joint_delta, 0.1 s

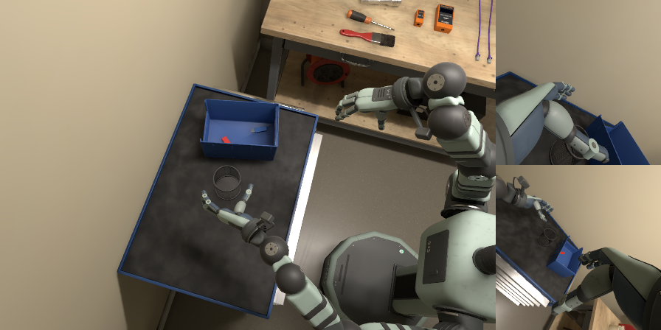R joints 161 -9 1 31 64 -95 -55, 475 -179 373, 0 0 -100, 100 0 0, 81, tips 13 -10 103, 18 89 104, 3 90 105, -11 90 102. L joints 96 18 122 56 40 15 -11, 741 13 207, 37 -92 -15, -91 -39 12, 81, tips 12 22 97, 18 -100 97, 4 -101 99, -10 -101 95. Torso joints 622. Camera 625 271 1087, 9 -36 -93, -96 -28 2

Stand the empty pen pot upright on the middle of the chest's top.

done
